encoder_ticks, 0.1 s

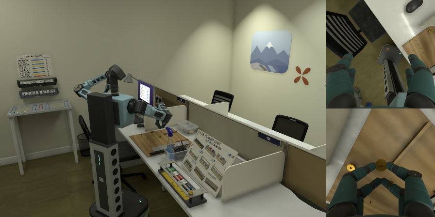R joints 60 19 -65 75 59 -95 132, 533 -93 828, 1 0 -100, 10 -99 0, 18, tips 18 -16 131, 19 18 131, -19 6 127, -19 -6 127. L joints 152 83 -114 126 -61 115 -22, 310 324 1126, 0 0 -100, 34 -94 0, 112, tips 19 66 131, 19 -66 131, -19 -66 131, -19 66 131. Torso joints 672. Base. Camera -1272 -1370 1672, 79 54 -28, 56 -83 -2
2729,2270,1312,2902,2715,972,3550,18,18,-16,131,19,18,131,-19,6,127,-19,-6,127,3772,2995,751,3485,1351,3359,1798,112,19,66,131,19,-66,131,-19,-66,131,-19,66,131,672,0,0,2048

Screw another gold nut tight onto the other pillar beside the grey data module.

2768,2383,1338,3021,2793,903,3400,4,18,-5,126,19,0,123,-19,0,124,-19,1,124,3772,2994,751,3486,1351,3359,1799,112,19,66,131,19,-66,131,-19,-66,131,-19,66,131,672,0,0,2048
